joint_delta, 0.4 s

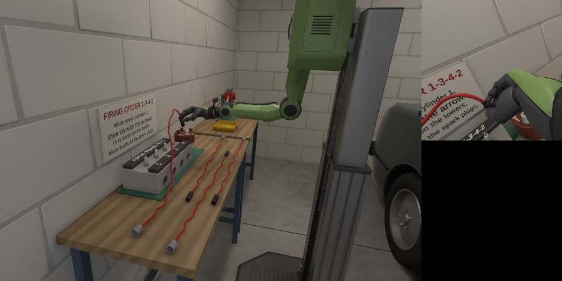R joints -2 4 91 -13 67, 585 -158 215, 72 53 -46, 66 -73 20, 8, tips 14 35 123, 23 58 124, 6 59 124, -10 42 56. Torso joints 881. Base. Camera 149 983 516, 23 -92 -32, -97 -26 3

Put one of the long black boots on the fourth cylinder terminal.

R543456392613609492t504525489i498490496m499489495r500500500 B500500500
